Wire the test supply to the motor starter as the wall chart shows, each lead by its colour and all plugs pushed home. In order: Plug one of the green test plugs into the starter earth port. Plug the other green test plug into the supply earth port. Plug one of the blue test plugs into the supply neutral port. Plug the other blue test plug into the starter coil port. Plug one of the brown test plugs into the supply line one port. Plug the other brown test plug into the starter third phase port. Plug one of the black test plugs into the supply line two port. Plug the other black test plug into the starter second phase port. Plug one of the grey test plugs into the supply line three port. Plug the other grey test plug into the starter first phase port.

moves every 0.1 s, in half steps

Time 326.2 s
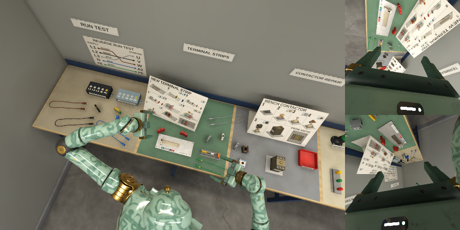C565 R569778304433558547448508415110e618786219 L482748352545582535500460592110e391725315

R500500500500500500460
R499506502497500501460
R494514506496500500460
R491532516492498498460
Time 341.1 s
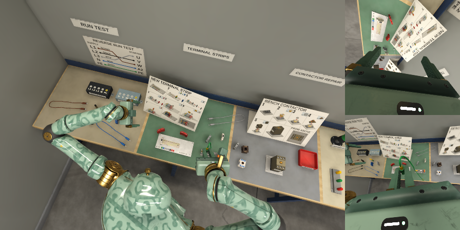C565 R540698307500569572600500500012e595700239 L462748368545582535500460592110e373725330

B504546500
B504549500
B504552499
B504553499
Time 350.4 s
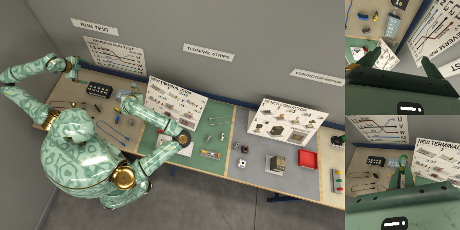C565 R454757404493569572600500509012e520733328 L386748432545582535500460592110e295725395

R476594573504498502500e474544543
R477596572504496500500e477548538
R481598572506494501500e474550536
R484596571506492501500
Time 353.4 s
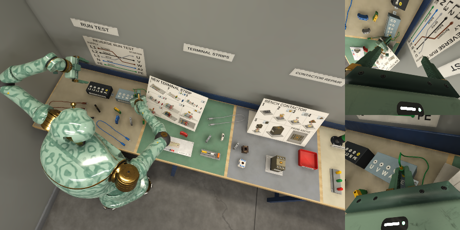C565 R444833444470557576593500536012e496781342 L386748432545582535500460592110e295725395

R501508498
hold
hold
hold
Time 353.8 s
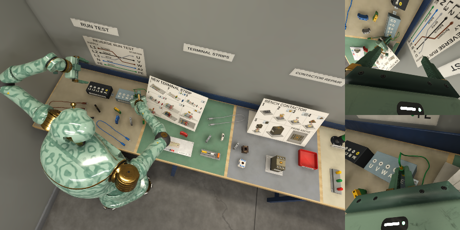C565 R444834443470557576593500536012e496782342 L386748432545582535500460592110e295725395

hold
R499512502
R499522502
R499528502
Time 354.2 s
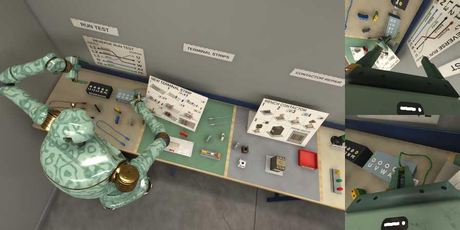C565 R444835443470557577593500537012e495783342 L386748432545582535500460592110e295725395

R499532502
R499528502
hold
R499514502
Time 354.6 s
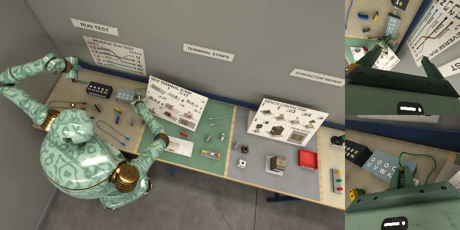C565 R444836443470556577593500537012e495784341 L386748432545582535500460592110e295725395

R499508502
R499506502
hold
hold
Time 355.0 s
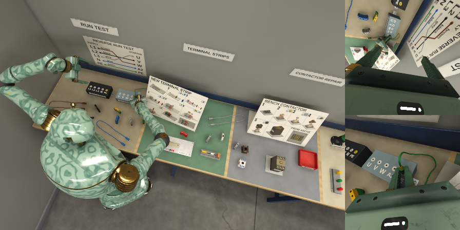C565 R444836443470557577593500537012e495784341 L386748432545582535500460592110e295725395

hold
R499500502500500500500
hold
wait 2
R500500500
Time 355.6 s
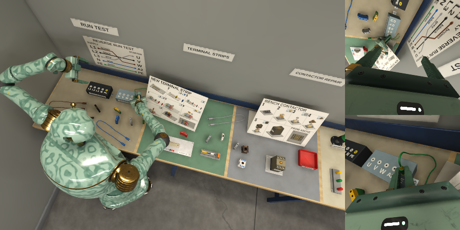C565 R444836443470557577593500537012e495783341 L386748432545582535500460592110e295725395

hold
hold
hold
R500500500500500500510 L500500500498500499460
R500500500500500500509 L499500497493502496460
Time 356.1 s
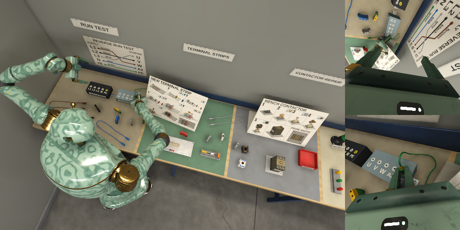C565 R444836443470557577593500537022e495784341 L386748432545582535500461592098e295725395

L501500494489506492460
R500496496 L509508491479512484464
R502494492498500499500 L522516489469518478500e506566531
R507488483 L542532482463526475500e513566535
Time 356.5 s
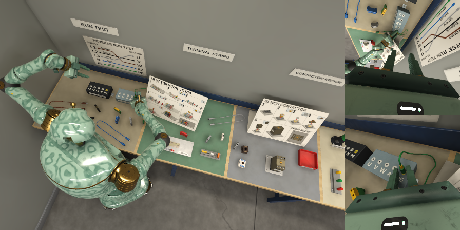C565 R445836443470557576593500536021e496783341 L388750431556581518505475597033e295736400

R509480475 L560548474462534474500e525576541
R513472473 L576560466463538475500e550606559
R514464474 L585570462468538480500e573616563
R526448462496502503500 L587574461475540487500
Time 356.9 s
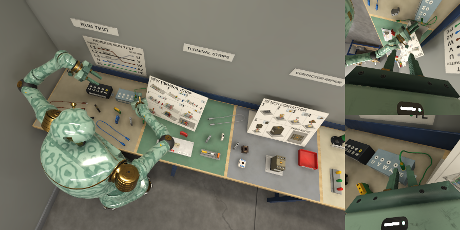C565 R447830437470557576593500536021e503781337 L403762424569569479530499595033e305757412

R539428446494506503513 L584574459483538489500
R554422431488512505500 L583578457488538493500
R563424430483516507500 L581578460493536496500
R571432429478518506500 L579580464496536498500
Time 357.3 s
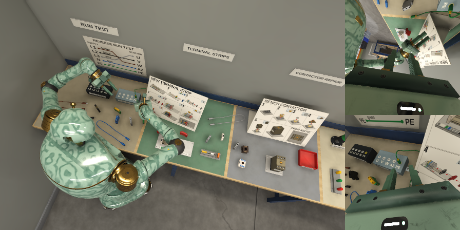C565 R456816426474561574595504530034e517770328 L420777416564562455554506584033e325774419

R575436429477520508500 L576582466500536500500
R581440428480520507500 L573584467504538500500
R585444428481520506500 L573586467508538502500
R587448429481520506500 L570590468511538504500
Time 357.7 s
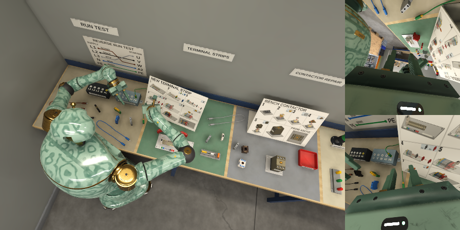C565 R473802410481571568598513514034e528756313 L437796409548562439576505565033e346782423

R589450430481522506500 L566592470518540505500
R590452431482522504500 L561596472522542505500
R593454430482522504500 L557598474527542505500
R593458430482524504500 L550602480531542506500
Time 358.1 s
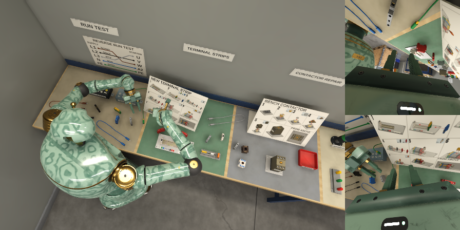C565 R495790393490580560598517494034e534747296 L453819401522574436594502535033e369782423

R595460431482526504500 L541604484534542505500
R597462432482528504500 L529592489528532504500
R597462432482530504500 L517572493520518502500e540518476
R589466437480532503500 L506550497e519520483
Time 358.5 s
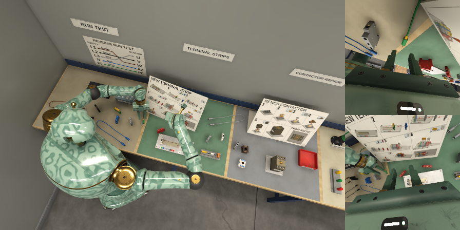C565 R516782378499586550594518471034e534741281 L460839398505586449599500511033e385783418

R580472446481534501500 L501534498e506514489
R562478458482532499500 L501520503503500499500e504508493
R543486471485528499500 L500512500
R527492485491518500500 L500504500
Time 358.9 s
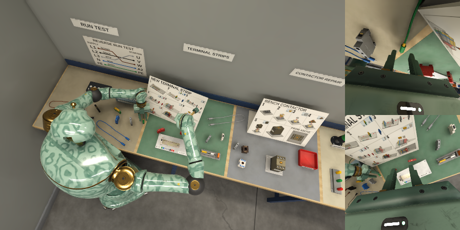C565 R529778369508592539585514449034e534738277 L460845398505587450599500510033e386785416

R513496493496508500500
hold
hold
R498498499500502500500
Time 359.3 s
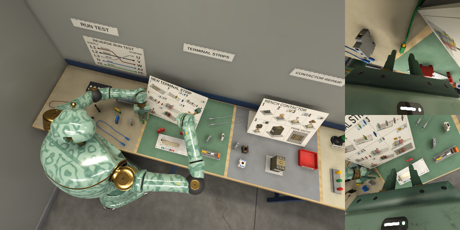C565 R531777368510593536583513446034e534737277 L461845398505587451599500510033e386785416

hold
hold
R500500500 L498500499
L496504498500502500500
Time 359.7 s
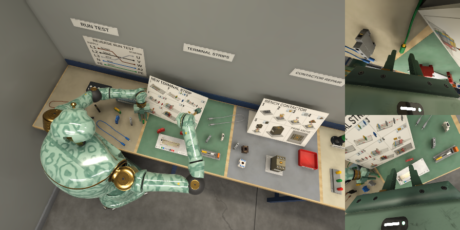C565 R531777368510593536582513445034e534737277 L460845398505587451599500510033e386785416

L496508495498504499500
L497510496
L498510499
L498510499
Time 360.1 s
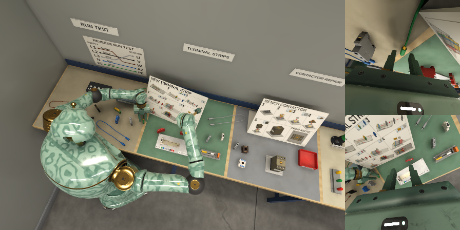C565 R531777368510593536582513445034e534737277 L460847398505586450600500508033e386786415

L498512499
L500512500
L500510500
L500510500
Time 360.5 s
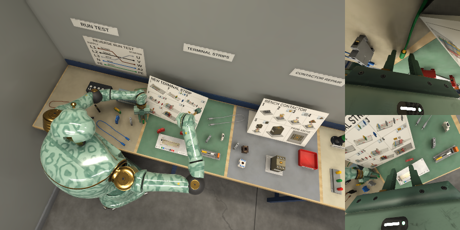C565 R531777368510593536582513445034e534737277 L460849398505586450600500509033e387787414

L500510500
L498510499
L498500499
hold
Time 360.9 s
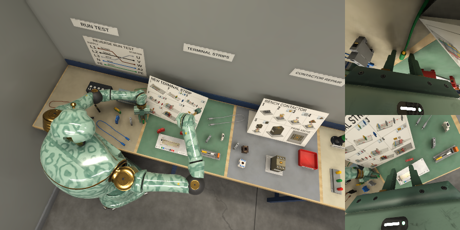C565 R531777368510593536582513445034e534737277 L460850398505586450600500508033e387787414

hold
hold
hold
hold
L501500498500500500466
